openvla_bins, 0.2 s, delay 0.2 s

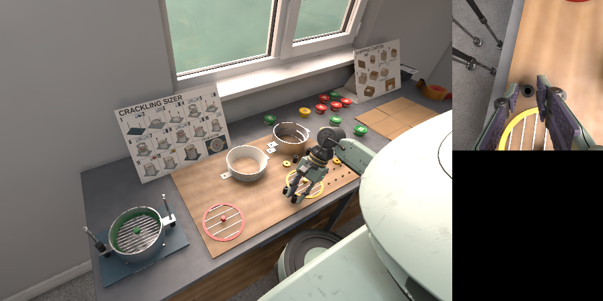R 254 165 837, -33 84 43, -64 -53 56, 28. Base. Camera 736, 0 -73 -69

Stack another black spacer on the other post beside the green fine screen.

128 128 128 128 128 128 26 128 128 128
